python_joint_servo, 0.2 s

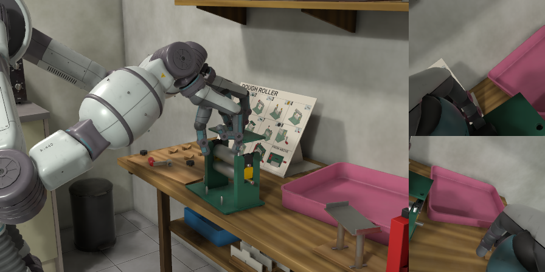R joints 9 53 15 125 44 -87 28, 541 -477 1056, 0 1 -100, 98 -18 0, 35, tips 21 20 153, 22 96 155, 9 54 92. L joints 66 -3 -64 89 6 -101 70, 695 -245 1040, 13 2 -99, -98 -13 -13, 10, tips 22 -42 153, 30 -72 154, 6 -73 155. Torso joints 548. Camera 60 -1564 1433, 36 89 -28, 93 -38 -1
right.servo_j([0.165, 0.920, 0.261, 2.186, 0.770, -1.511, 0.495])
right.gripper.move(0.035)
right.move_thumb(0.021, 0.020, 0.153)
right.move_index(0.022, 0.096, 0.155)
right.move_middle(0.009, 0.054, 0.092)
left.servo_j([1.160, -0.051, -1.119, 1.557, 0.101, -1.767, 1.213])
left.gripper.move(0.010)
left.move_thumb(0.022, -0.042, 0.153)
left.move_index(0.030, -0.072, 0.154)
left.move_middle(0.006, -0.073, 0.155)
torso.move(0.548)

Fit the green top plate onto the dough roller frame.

right.servo_j([0.163, 0.920, 0.260, 2.186, 0.769, -1.511, 0.495])
left.servo_j([1.174, -0.041, -1.141, 1.562, 0.133, -1.765, 1.232])
left.gripper.move(0.000)
left.move_thumb(0.023, -0.062, 0.147)
left.move_index(0.029, -0.060, 0.149)
left.move_middle(0.006, -0.065, 0.152)
